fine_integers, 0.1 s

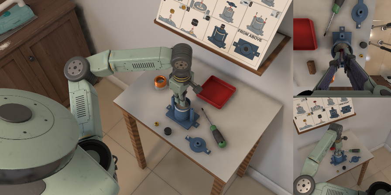R 663 7 121, 0 0 -100, -100 0 0, 7. Base. Camera 140 -396 1064, 38 45 -81, 66 -74 -10
66255,675,12119,-22163,22188,16,736,0,0,0

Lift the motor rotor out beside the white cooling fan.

66255,675,12619,-22161,22187,6,49,7,22,-1
